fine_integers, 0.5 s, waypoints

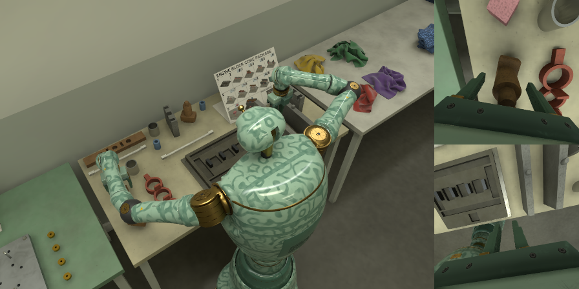R 351 -328 1109, 0 1 -100, 0 -100 -1, 24. L 560 424 897, 0 0 -100, -24 -97 0, 88. Base. Camera -459 514 2221, 56 -34 -76, -57 -82 -4
35062,-32762,110869,-31352,-15,-26,2441,55959,42423,89662,31148,-3798,2,8768,0,0,0

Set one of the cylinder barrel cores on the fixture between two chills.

35048,-32782,110861,-31434,124,40,2441,55949,42365,89401,31202,-3824,126,4768,-14,9,12
